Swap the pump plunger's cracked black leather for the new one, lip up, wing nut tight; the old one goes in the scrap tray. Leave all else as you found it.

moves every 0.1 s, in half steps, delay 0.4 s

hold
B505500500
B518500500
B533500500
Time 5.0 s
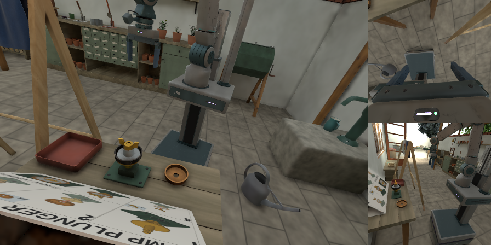C531 R460546428501600500406500535110e516441477

B541500500
B537500500
B522500500
hold
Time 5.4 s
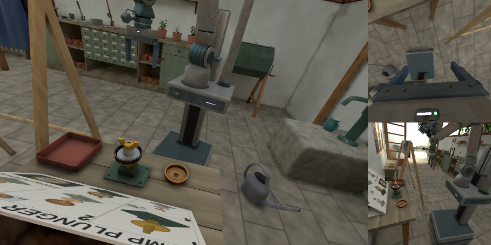C531 R458546424500600500406500535110e515441474

hold
hold
hold
hold
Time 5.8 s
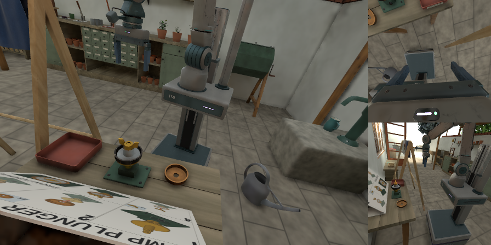C531 R454546411501600500406500535110e510441460

hold
R503502486500500500497
R509506468500500500488
R515512442
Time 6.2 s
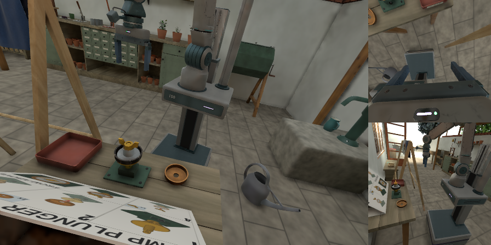C531 R454546412501600500406500535110e510441461

R521514418498502501490
R525516403
R527518401500500500490
R528520398500500500500
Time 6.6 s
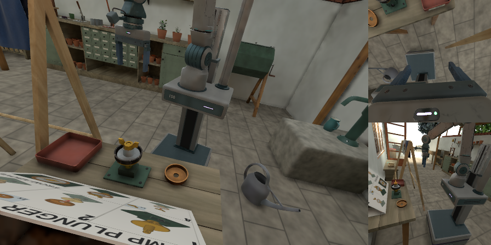C531 R455547407500600500406500535098e509441459

R528518398498500501490
R528518398
R526518399499502498491
R526520399
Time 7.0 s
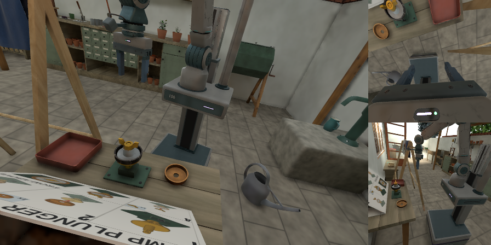C531 R460551387500600501406500535078e505444448

R525518403498500501493
R524514417498500501500
R520512432
R511508452
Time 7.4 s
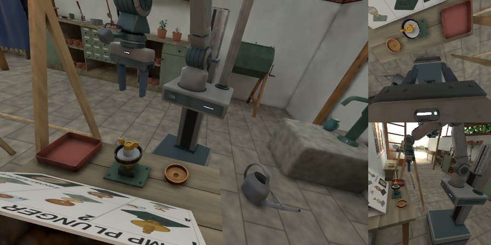C531 R466555365500600501407500536059e502450433

R508506471
R504502488
R500500496500500500497
R500500500500500500497
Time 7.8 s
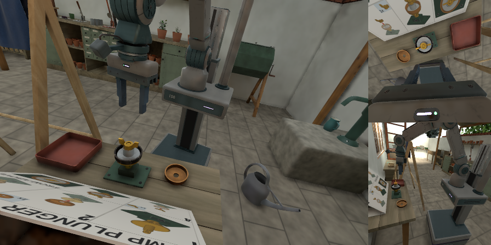C531 R471558348500600500407500536052e501457420

R500500500
hold
hold
R505506491
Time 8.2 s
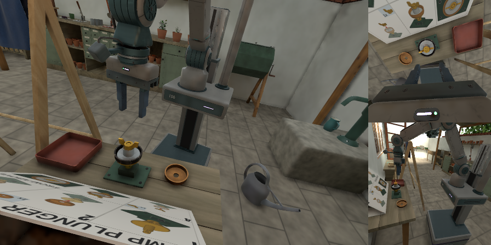C531 R471558345500600500407500536049e501459417

R511514478
R524530458
R533540443
R535550438
R531554444
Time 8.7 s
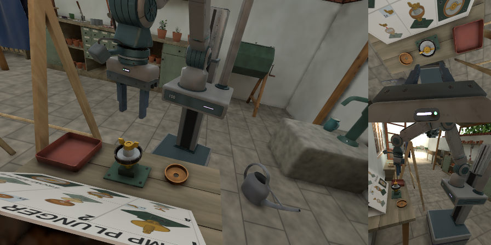C531 R472559344500600500407500536049e501459417

R520554464
R508548484
R500536496
R500524500
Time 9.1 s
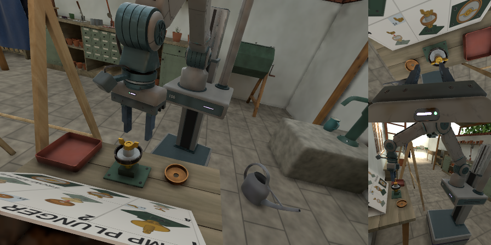C531 R478568332500600501407500536049e502467407

R501512502
hold
hold
R506498509
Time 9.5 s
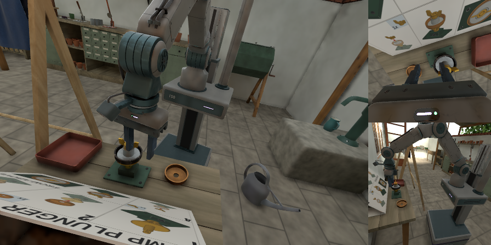C531 R480577328500600500407500536049e502473401

R512498519500498500500
R517498532500496500500
R517498541500494500500
R510498546500494500500
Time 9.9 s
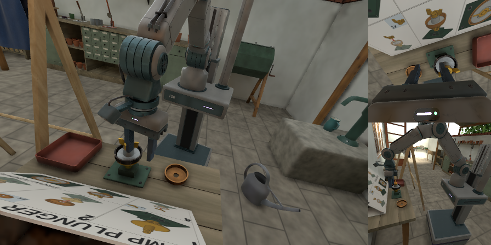C531 R481578329500600500407500536049e502474400

R497498545500494500500
R478500537500494500500
R467500524502494499500
R463500511502494499500
